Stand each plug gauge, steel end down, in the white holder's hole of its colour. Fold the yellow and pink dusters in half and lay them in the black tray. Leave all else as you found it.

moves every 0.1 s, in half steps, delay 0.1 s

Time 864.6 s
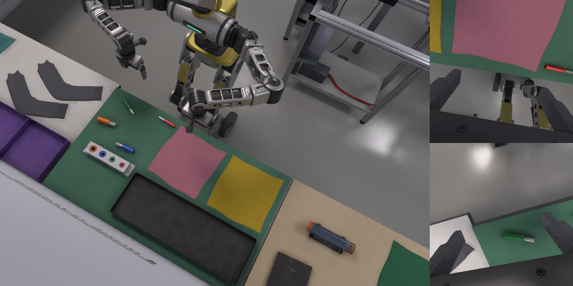C568 R422809464500600500584500445110e381764522 L496798391500600500416500555110e565754408

hold
B500500504
B500500514
B501500528
L502500500 B501500541
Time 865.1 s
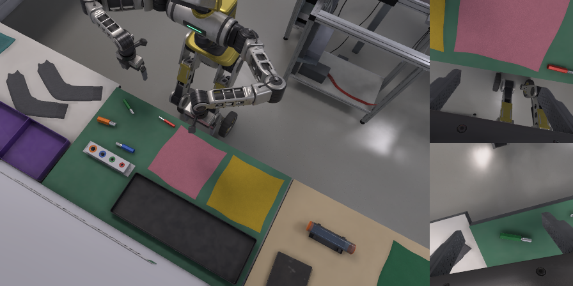C568 R423809461500600500585500448110e381764520 L499798391500600500415500552110e567754409

R502500498 B501500553
L504500500 B502500562
B502500569
B502500573
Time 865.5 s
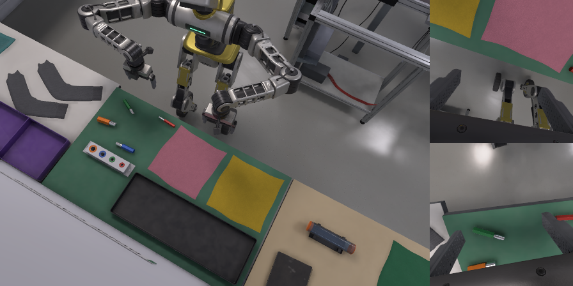C568 R436809446500600500594500465110e383764493 L524798391500600500406500535110e588754423

B502500575
B502500573
B502500569
B502500563
